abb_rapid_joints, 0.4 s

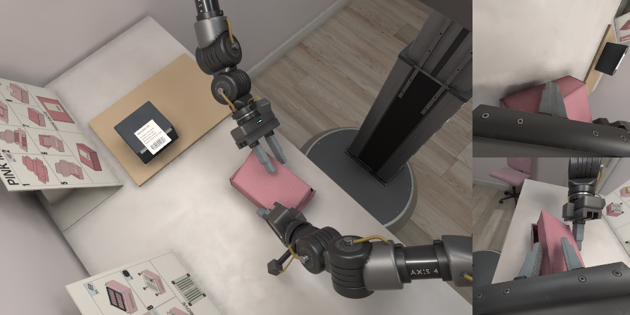R joints 47 44 -100 97 -5 11 15, 422 -99 108, 15 87 -46, 91 6 40, 35. L joints 44 11 -75 57 -39 4 116, 514 -46 36, 4 -74 -67, 4 -67 74, 0. Torso joints 929. Base. Camera 658 107 864, -22 -34 -91, -74 67 -7
T_ROB_R: MoveAbsJ [46.6,44.5,-99.5,97.0,-4.6,10.8,15.0], vmax, fine, tool0;
T_ROB_R: g_MoveTo 34.7;
T_ROB_L: MoveAbsJ [44.4,10.8,-75.4,56.6,-39.3,4.5,116.3], vmax, fine, tool0;
T_ROB_L: g_MoveTo 0.0;
Set_torso [928.9];
Set_base [0.0,0.0,0.0];

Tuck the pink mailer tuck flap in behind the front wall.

T_ROB_R: MoveAbsJ [44.7,44.3,-99.6,96.2,-1.8,11.3,11.4], vmax, fine, tool0;
T_ROB_R: g_MoveTo 34.4;
T_ROB_L: MoveAbsJ [44.8,10.8,-76.5,56.6,-38.7,5.0,116.9], vmax, fine, tool0;
Set_base [-0.2,0.0,0.0];
